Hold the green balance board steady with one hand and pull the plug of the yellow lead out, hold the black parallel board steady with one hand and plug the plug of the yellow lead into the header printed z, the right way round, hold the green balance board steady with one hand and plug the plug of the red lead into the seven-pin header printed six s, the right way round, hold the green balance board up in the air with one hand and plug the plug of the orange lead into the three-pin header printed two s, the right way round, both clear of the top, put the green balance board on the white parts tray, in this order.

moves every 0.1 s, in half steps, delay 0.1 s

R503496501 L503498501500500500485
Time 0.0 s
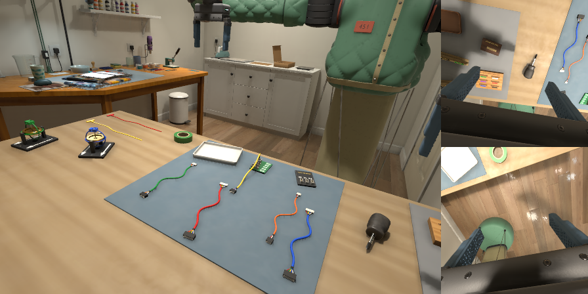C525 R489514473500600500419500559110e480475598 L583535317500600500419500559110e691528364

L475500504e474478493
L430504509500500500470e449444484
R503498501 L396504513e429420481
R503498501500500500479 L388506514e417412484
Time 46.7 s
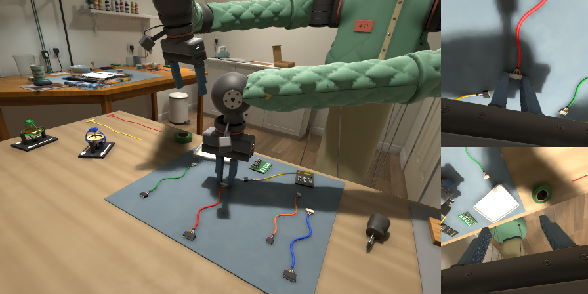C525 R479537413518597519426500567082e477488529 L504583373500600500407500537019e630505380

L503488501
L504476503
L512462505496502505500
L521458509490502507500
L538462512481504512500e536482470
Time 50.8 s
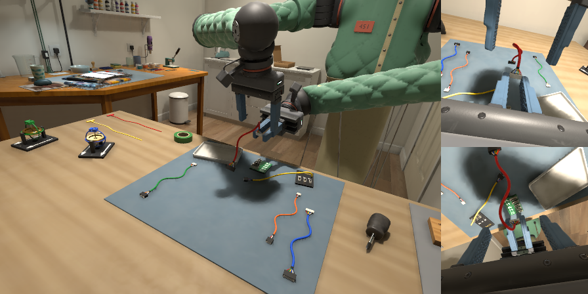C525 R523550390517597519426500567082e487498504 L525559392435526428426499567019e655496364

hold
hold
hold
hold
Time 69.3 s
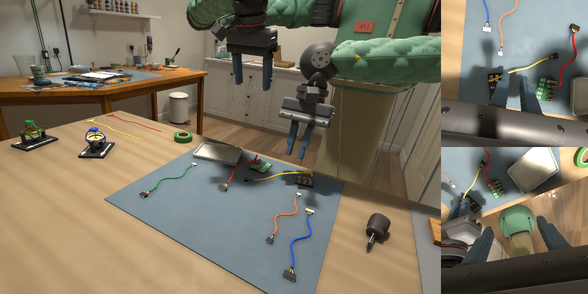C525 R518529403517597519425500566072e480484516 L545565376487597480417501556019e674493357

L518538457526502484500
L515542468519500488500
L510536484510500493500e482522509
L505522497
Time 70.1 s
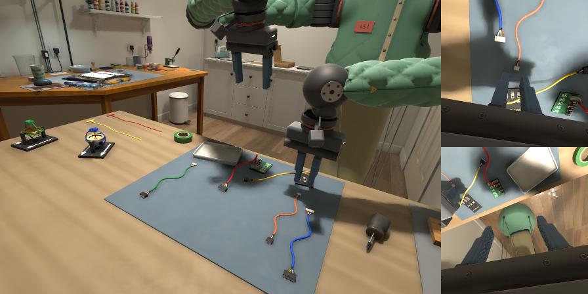C525 R518529404517597519426500567072e480483517 L549576367500600500418500557019e674498358

L499498498500494500500
L497498495500486500500
L494496489500476500500
L493496486500468500500
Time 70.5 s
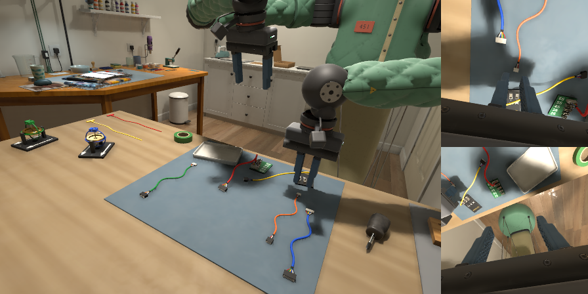C525 R518529404517597519426500567072e480483516 L548576366500600500415500552019e673499358

L492496484500464500500
L492498484498466501500
L493496486499472503500
L495496491501480502500
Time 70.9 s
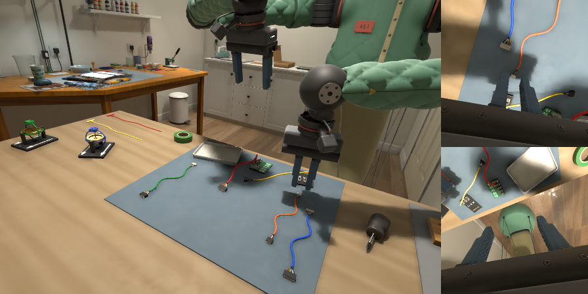C525 R518529404517597519426500567072e480483517 L546576362500600500405500530019e672500359

L498496496e483504507
hold
L503496501498500501500
hold
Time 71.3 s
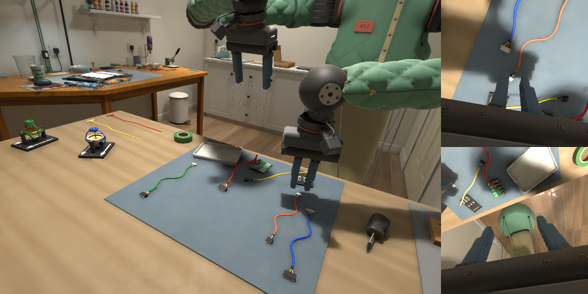C525 R518529404517597519426500567072e480483517 L545576362500600500403500524019e671500359

hold
hold
hold
L505500504500506500500
L506504508500514500500
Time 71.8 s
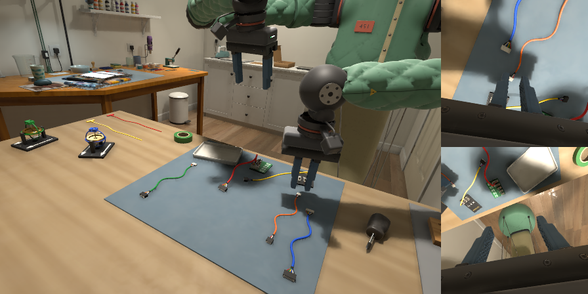C525 R518529404517597519426500567072e480483517 L545576362500600500403500524019e671500359

L509510513500524500500
L513514516500532500500
L515516519500536500500
L514516518500532500500
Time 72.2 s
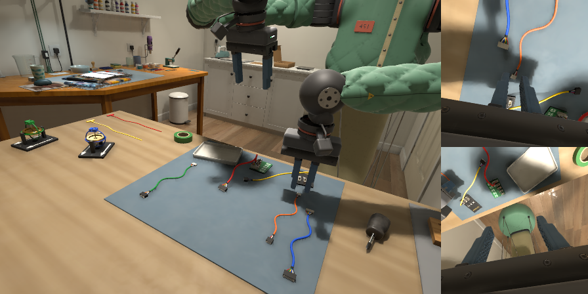C525 R518529404517597519426500567072e480483517 L547578364500600500409500542019e672501359

L510516515500524500500
L508514507500514500500e489510506
L505514504e485506506
L503512501500502500500e488510506
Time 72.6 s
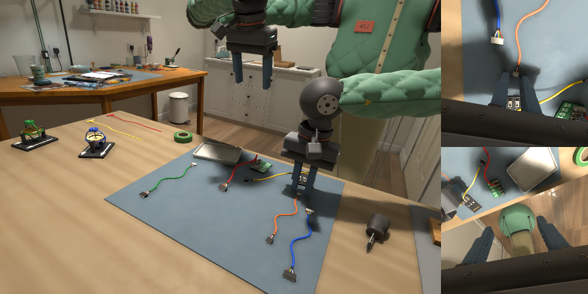C525 R518529404517597519426500567072e480483517 L548582367500600500417500555019e673502359

L503506501
hold
hold
L503498501500500500481
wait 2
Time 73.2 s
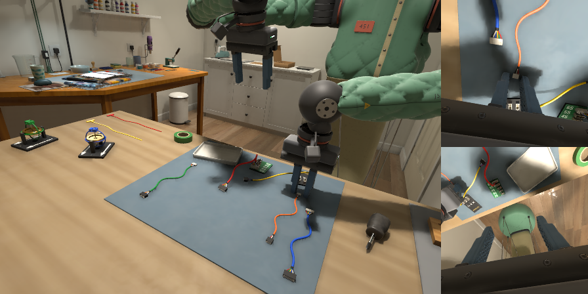C525 R518529404517597519426500567072e480483516 L548583367500600500417500555019e673502359

hold
hold
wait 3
L503486501
L503474501
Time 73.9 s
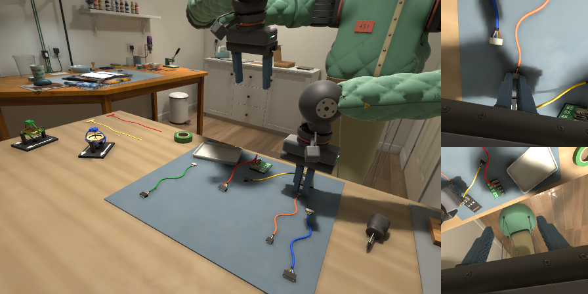C525 R518529404517597519426500567072e480483516 L548583367500600500417500555009e673502359

L501456502498500501500
L499448507496500505500
L491452521486502512500
L481462533476504519500
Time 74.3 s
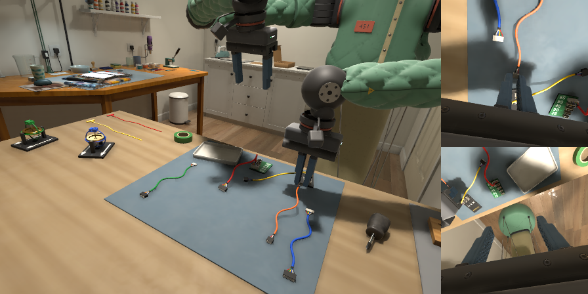C525 R518529404517597519426500567072e480483517 L548575368498600498417500555009e674499358

L475468542471504522500e485486501
L475470542470504525500e485486501
L475470542470504525500
L478470541472504524500
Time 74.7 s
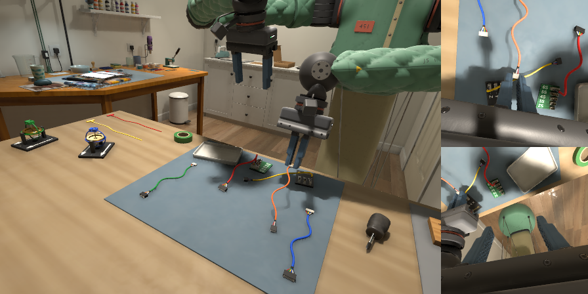C525 R518529404517597519426500567072e480483517 L542569376482596478419498558009e673495357

L477468542470504525500
L477468542470504525500
L477468542470504525500e469500510
L478468543469502523500
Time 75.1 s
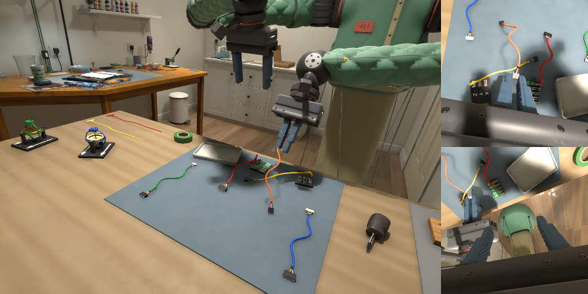C525 R518529404517597519426500567072e480483516 L537563384466585459421497561009e671494358

L478466543469502523500
L478466545470504525500
L479466542470504525500
L478466543470504525500e457508518
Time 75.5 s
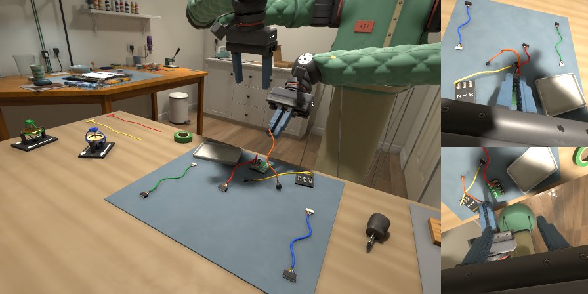C525 R518529404517597519426500567072e480483516 L532557393452567444423498563009e665494360

L478466543470504525500e454506520
R503496501 L478464548470504525500e452506521
R503486501 L479464547469504523500e452506521
R505476502 L480462544469504523500e451506523
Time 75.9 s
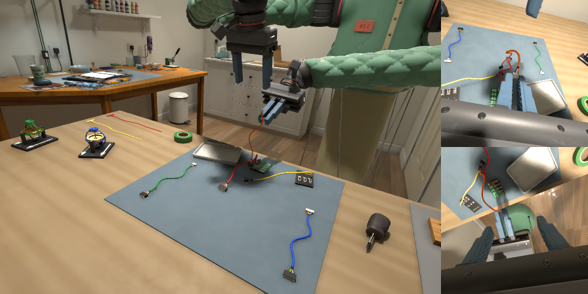C525 R518529404517597519426500567072e480483516 L527550402441545433425498566009e657495363

R509490504 L485470537476502519500e461510520
R511514508 L492478527483502516500e472506515
R512532510 Le486504507
R511538508 L500492504
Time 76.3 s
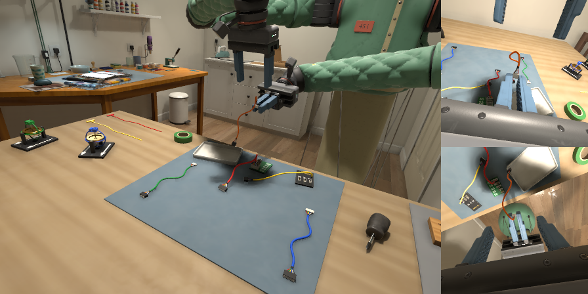C525 R519529405517597519426500567072e480483517 L523545409435526429426500567009e649495366

R511534508
R508526507
R505514506
hold
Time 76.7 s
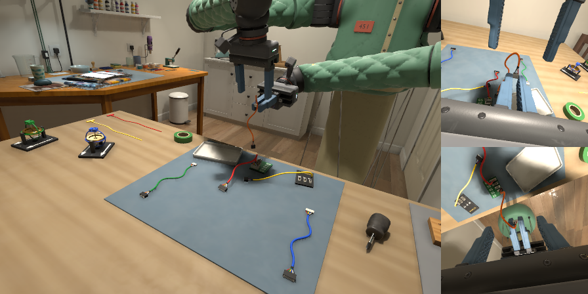C525 R521536406517597519426500567072e480487518 L523545409435526429426500567009e648495367

hold
hold
hold
hold
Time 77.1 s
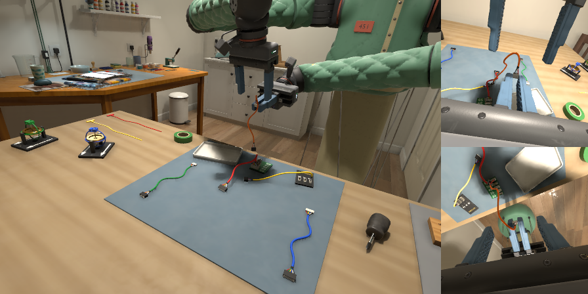C525 R521536406517597519426500567072e480487518 L523545409435526429426500567009e648495367

R504496498
hold
hold
R503496501
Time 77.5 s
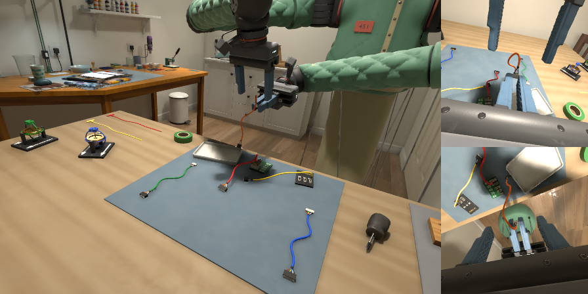C525 R521536406517597519426500567072e480487518 L523545409435526429426500567009e648495367

hold
hold
hold
hold
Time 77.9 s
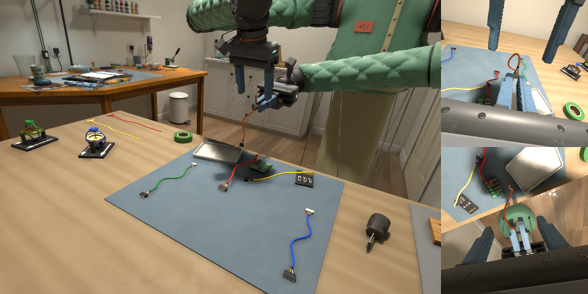C525 R521536406517597519426500567072e480487518 L523545409435526429426500567009e648495367

hold
hold
hold
hold
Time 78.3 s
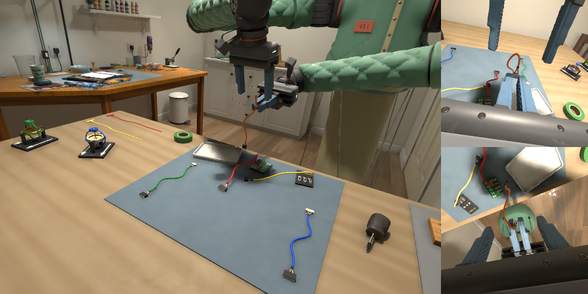C525 R521536406517597519426500567072e480487518 L523545409435526429426500567009e648495367

hold
hold
hold
hold
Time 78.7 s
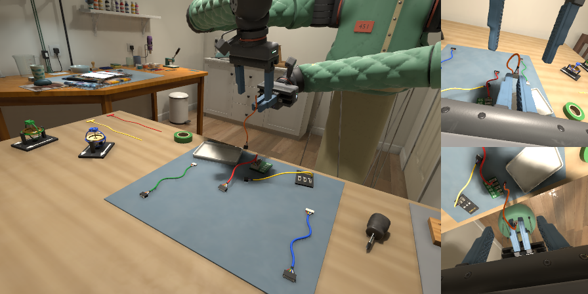C525 R521536406517597519426500567072e480487518 L523545409435526429426500567009e648495367

hold
R504504503498500501466
R507510505497500499460
R508516507499500498460
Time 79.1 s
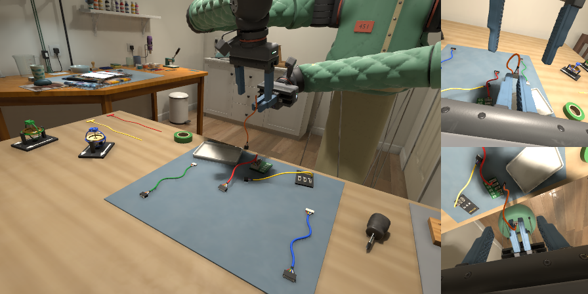C525 R521537406517597519426500567072e480487518 L523545409435526429426500567009e648495367

R507518505499502498460
R506516503498502501470
R506510503
R506506503500500500500
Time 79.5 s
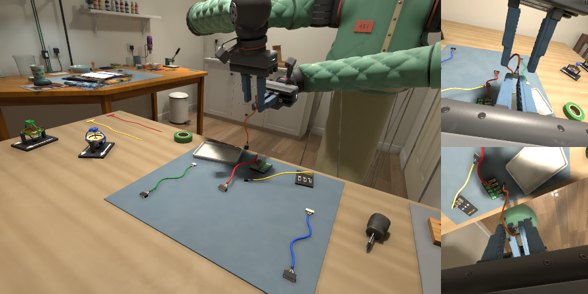C525 R522541407518597518426501568021e480489520 L523545409435526429426500567009e648495367

R505504502
hold
hold
R503498501
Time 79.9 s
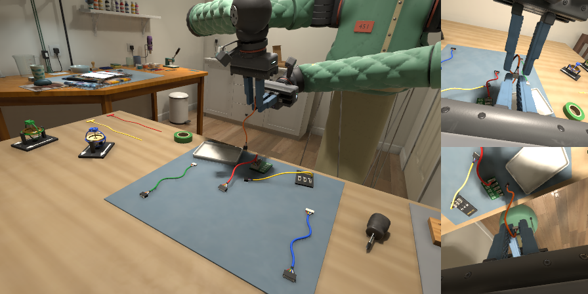C525 R522542407518597518426501568020e480490520 L523545409435526429426500567009e648495367

hold
hold
hold
R503496501500500500480
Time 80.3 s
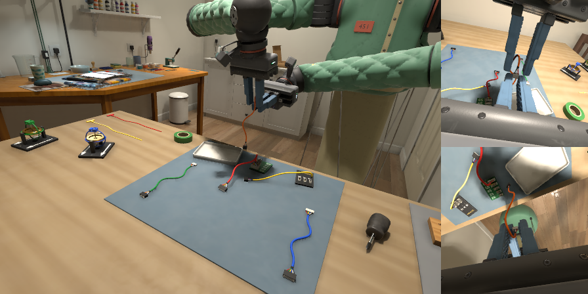C525 R522542407518597518426501568020e480490520 L523545409435526429426500567009e648495367

hold
hold
hold
hold
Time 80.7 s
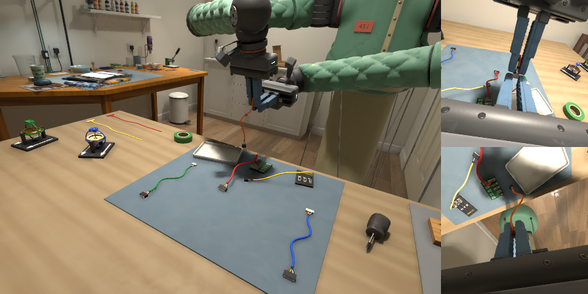C525 R522542407518597518426502568006e480490520 L523545409435526429426500567009e648495367

hold
hold
hold
L503498501500500500531
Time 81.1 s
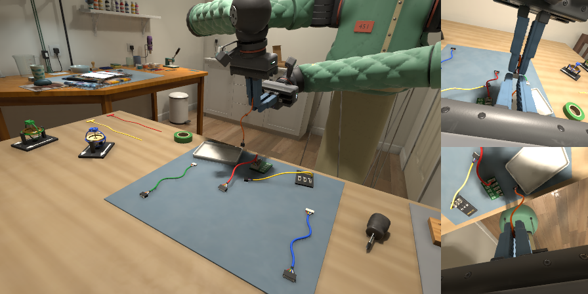C525 R522542407518597518426502568005e480490520 L523545409435526429426500567009e648495367

hold
hold
L503496501
hold
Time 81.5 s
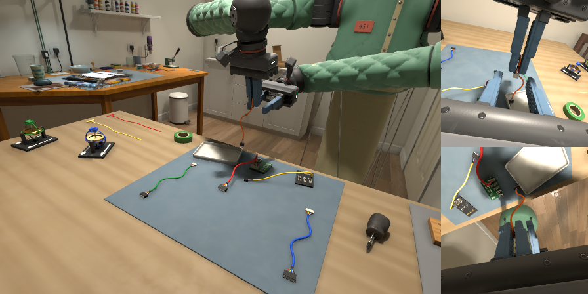C525 R522542407518597518426502568005e480490520 L523545409435526429426500567040e648495367

hold
hold
hold
L512494510
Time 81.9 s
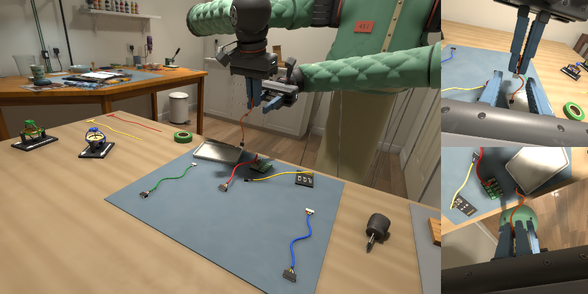C525 R522542407518597518426502568005e480490520 L523545409435526429426500567040e648495367

L522490520
L535486529502498499500e501506502
L545484530505494497518e503506501
L549492513513488491500e513510495
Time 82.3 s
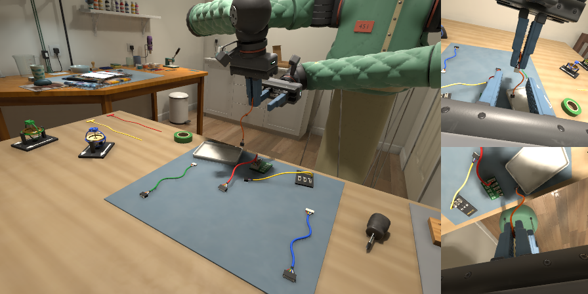C525 R522542407518597518426502568005e480490520 L528544413436527428425499567040e649496366

L548504488519482485533e523518492
L544510472525478483500e528522492
L542510469527476482500e528522492
L538512469527476483500e526522493
